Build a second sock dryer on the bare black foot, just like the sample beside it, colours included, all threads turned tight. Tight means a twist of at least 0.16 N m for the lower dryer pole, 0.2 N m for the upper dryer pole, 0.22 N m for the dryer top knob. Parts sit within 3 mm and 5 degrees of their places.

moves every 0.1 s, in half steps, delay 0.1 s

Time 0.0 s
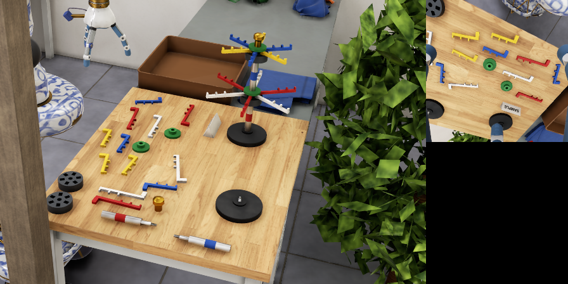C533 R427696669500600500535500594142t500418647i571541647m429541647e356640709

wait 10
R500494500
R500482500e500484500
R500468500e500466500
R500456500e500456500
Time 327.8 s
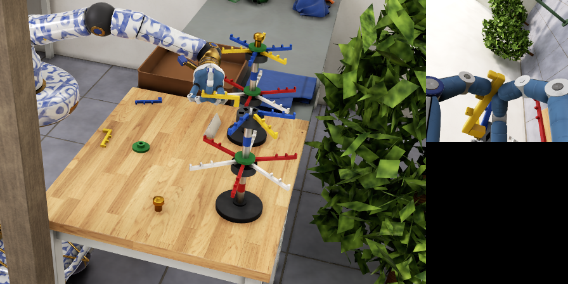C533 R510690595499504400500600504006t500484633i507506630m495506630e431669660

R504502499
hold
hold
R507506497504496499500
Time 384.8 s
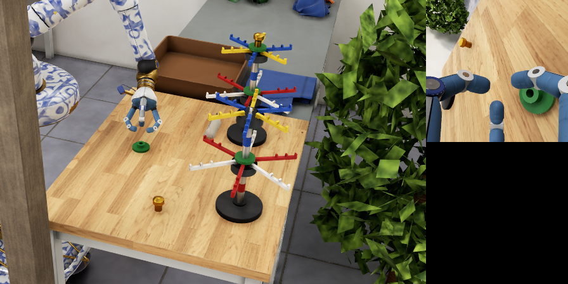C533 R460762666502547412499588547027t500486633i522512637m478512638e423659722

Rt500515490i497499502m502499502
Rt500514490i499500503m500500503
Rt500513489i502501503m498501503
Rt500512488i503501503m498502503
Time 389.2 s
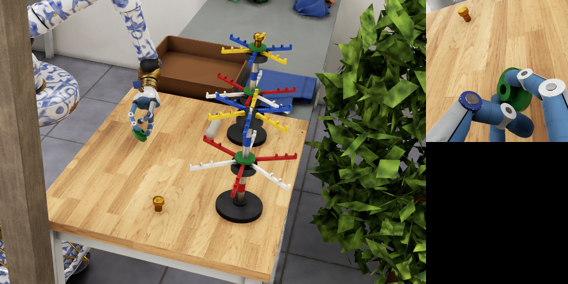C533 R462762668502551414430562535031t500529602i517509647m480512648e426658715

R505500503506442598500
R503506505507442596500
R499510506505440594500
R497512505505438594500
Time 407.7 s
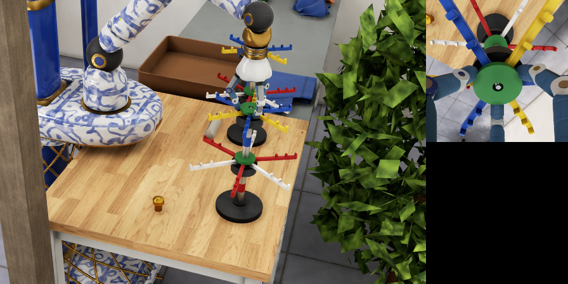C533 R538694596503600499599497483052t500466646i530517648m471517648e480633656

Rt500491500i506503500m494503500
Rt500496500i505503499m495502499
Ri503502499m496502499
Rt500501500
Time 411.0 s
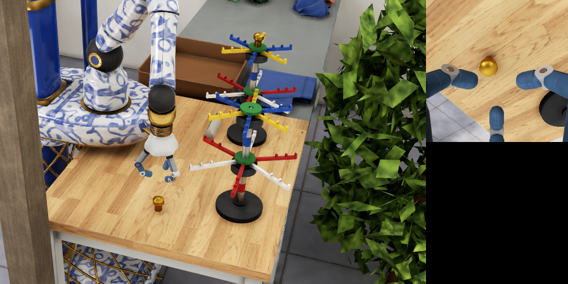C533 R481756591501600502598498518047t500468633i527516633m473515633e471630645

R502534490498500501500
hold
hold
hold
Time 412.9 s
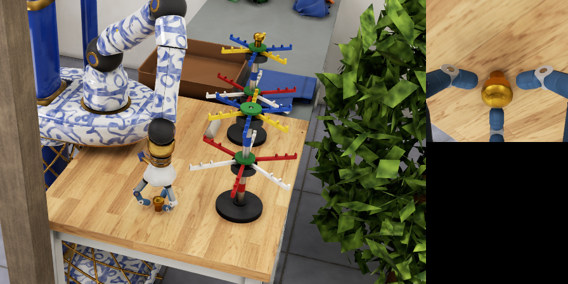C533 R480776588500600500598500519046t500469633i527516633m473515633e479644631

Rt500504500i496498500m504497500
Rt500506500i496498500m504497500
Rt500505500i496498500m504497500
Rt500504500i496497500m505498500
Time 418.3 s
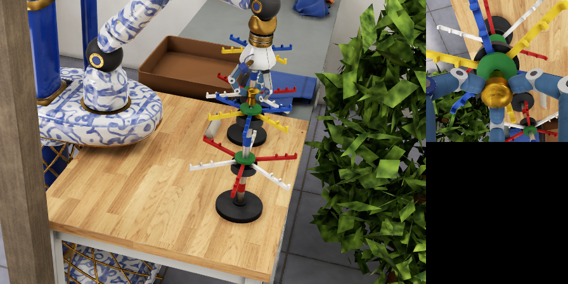C533 R538686597499600499446500584027t500477632i519511632m483510632e478633650

R498510500
R500506500
hold
hold
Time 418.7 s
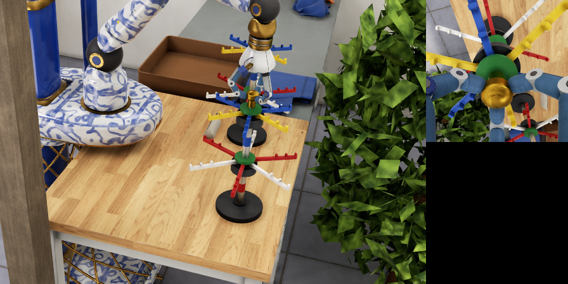C533 R538688597499600499446500584027t500477631i519511632m483510632e477633650

R500502500500516500500t500505498m508497496
R500500500500536500500t500504498i490495494m508498497
R498500500498566500500m507498497
R498500500498596500500i491496494
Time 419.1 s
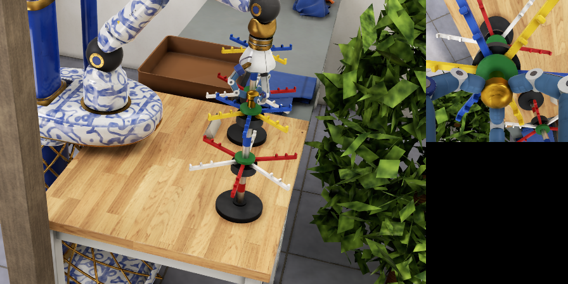C533 R538688597499600499463501593027t500477632i519511632m482510632e478633650

R500500500499608498500
R499500498499610498500t500504499i492496495e515508514
R498500500500610500500m507498497
R498500500500608500500m506498497
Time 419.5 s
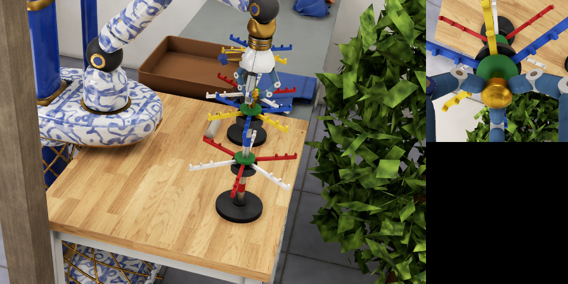C533 R539688597500600499541501591028t500477632i519511632m482510632e480634653

R498500500498608500500
R498500501498610500500
R498500501500610498500e515508514
R498500501500610498500
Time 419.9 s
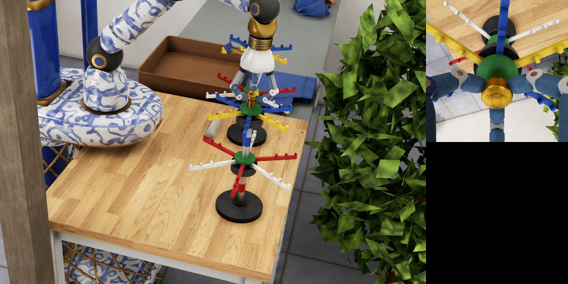C533 R538688597499600499595501532028t500477632i519512632m482511632e482635655

R500500502498610500500
R498500500498610500500
R500500502500608498500m508497497
R500500500500608498500e518514512
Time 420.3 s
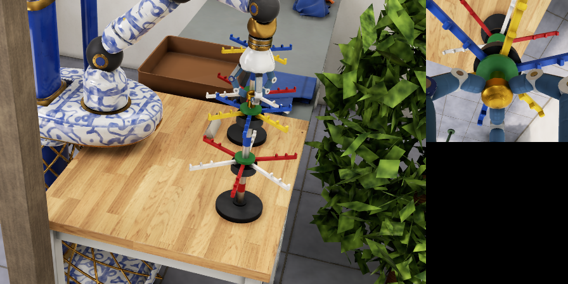C533 R538688596499600499587500451028t500477632i519512632m482511632e485637658

R500498500498608500500
R500500502498610500500t500503498
R500500500499610498500
R500498500499608498500
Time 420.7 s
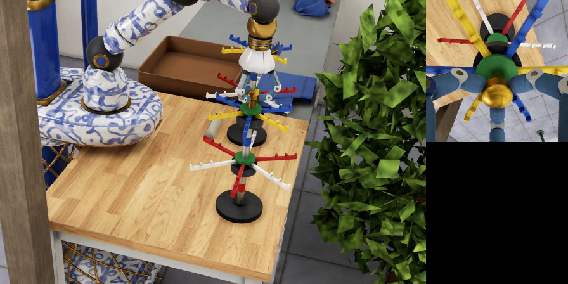C533 R538688597499600499524499403028t500477632i520511632m482511633e489640660

R500498500499610498500e518518510
R500498500499610498500
R500498500500608500500
R500498500500608500500
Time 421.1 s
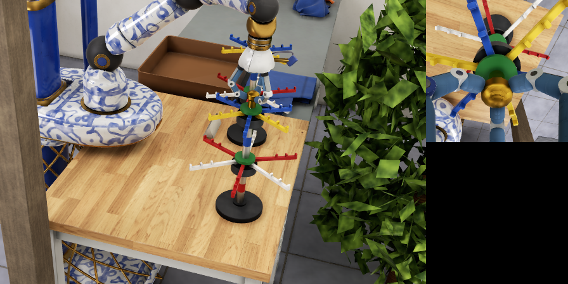C533 R538688597499600499445499417028t500477632i520511632m482511633e492644662

R500498498499610498500
R500498500499608498500e517518508
R500498498498610500500
R500498498498610500500
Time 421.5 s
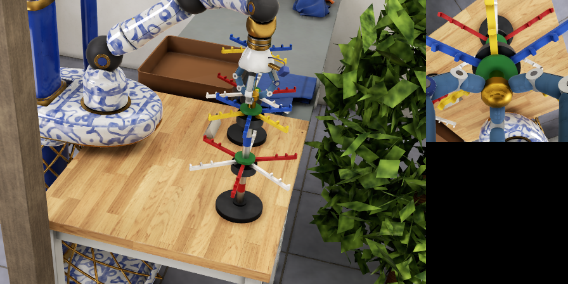C533 R538689597499600499401499484028t500477632i520511632m482511633e495647663

R499498498499610498500
R499498498500606498500e515518499
R499498498500594500500
R499498498500574500500i492497496m507497496
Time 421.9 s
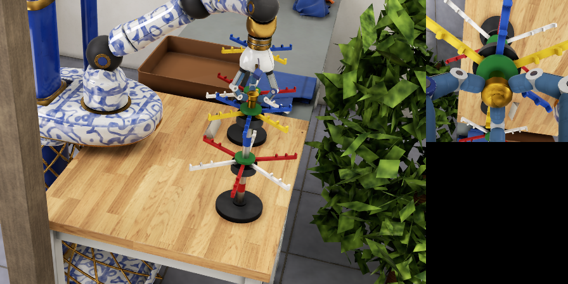C533 R538689597499600499420500560028t500477632i520511632m482511633e498651664

R499498498500542500500
R499498498500514500500
R499498498
Ri492497495m507496495
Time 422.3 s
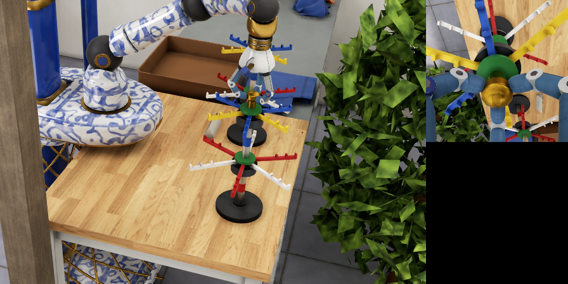C533 R539689597499600499439500579028t500477632i520511632m482511633e499652664

Rt500502499i494498497m505497497
R499498498500496500500t500501500i498499499m502499499
R499498498500490500500t500499500i501500500m500500501
R499498498500480500500t500498500i501500500m499501500
R499500498500464500500t500498500i502501500m499501500
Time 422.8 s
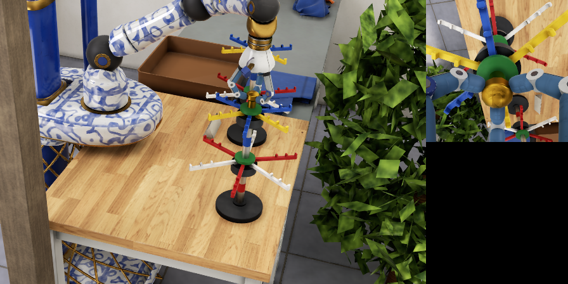C533 R539689597499600499436500577030t500477632i520512633m481512633e499652664

R498502500500432502500t500497500i502501500m499502499e494494501
R498502500500404502500t500495500i505503500m495504499
R500500500500394500500i504502500m494504499
R500498500502390500500m495502499e488484497
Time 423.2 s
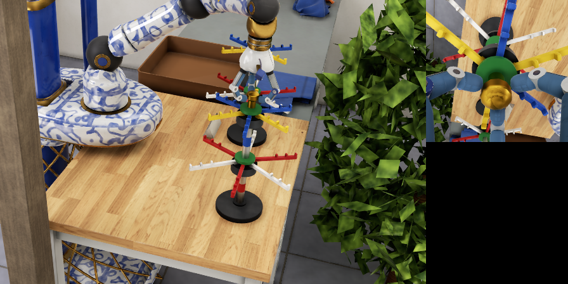C533 R538689597499600499408500538036t500473632i522513633m479513633e497650663

R500498500501390502500m498500500
R500500500500390502500
R500500502500390500500e486484499
R500500502500390500500
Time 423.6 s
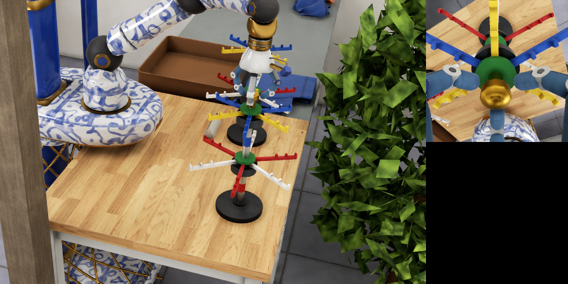C533 R538689596499600499409499458043t500470632i525515633m474515633e494646663

R500500500501390502500
R500500500501390502500
R500500500500390500500e487486495
R500500502500390500500
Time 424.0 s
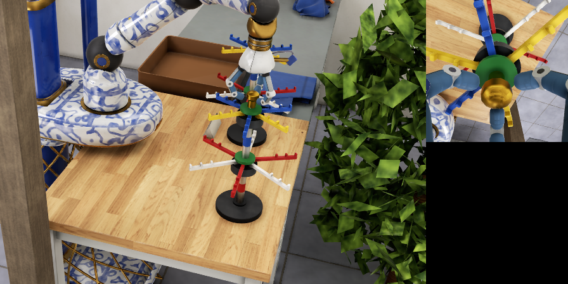C533 R538689597499600499471499404043t500470632i525515633m474515633e491643661

R500500502501390502500
R500500500501390502500
R500500498502390500500e490490489
R500498500502390500500
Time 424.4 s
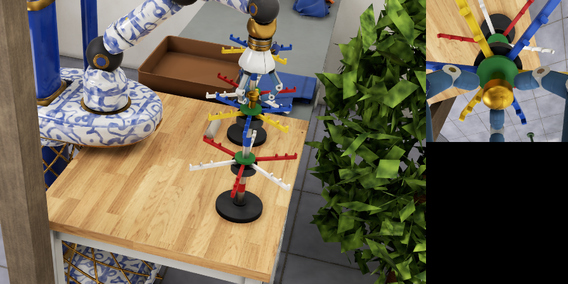C533 R538689597499600499551500414043t500470632i525515633m474515633e488639659

R500500500500390500500
R498500500500390500500
R500500502501390502500
R500500500501392502500e492494492
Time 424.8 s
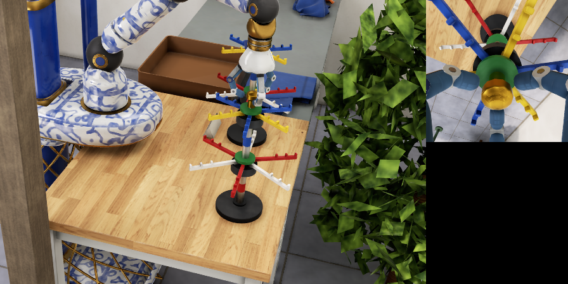C533 R538689597500600499598500480043t500470632i525515633m474515633e484637657

R500500500500392500500
R500500500500390500500
R500500502501390502500
R500500500501390502500
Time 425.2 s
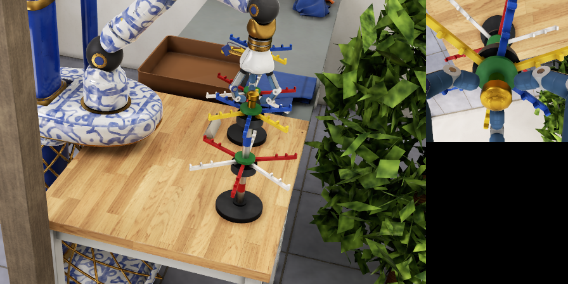C533 R538689597500600499581501559043t500470632i525515633m474515633e482635655

R500500500502390500500e490498491
R500498500502390500500
R502498500500390500500
R500500500500394500500
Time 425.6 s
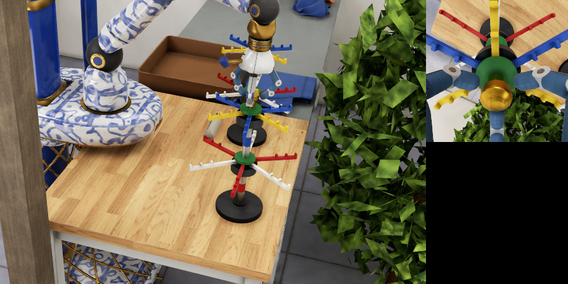C533 R538689597499600499510501600043t500470632i525515633m474515633e479634652

R500500502502408500500
R500500502502426500500
R500500500500456500500
hold
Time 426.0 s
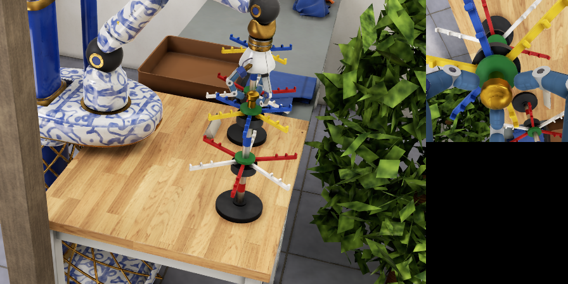C533 R538689597499600499444500583043t500470632i525515633m474515633e477633650

hold
hold
R498500500500502500500t500506501i496498500m505497500
R498498500500504500500
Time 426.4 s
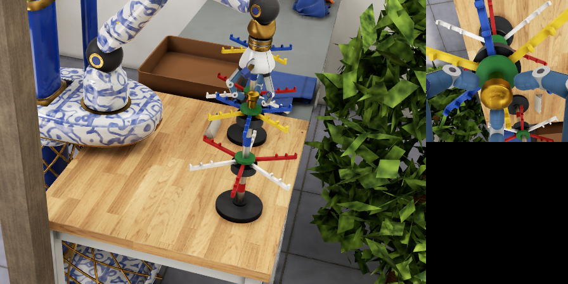C533 R538689597499600499439500579043t500470632i525515633m474515633e477633650

R499498498500508500500i496498500
R500500498500510500500t500504500i496497500m505497500
R500500500500518500500t500498500i496497500m505497500
R500500500500530500500i496497500
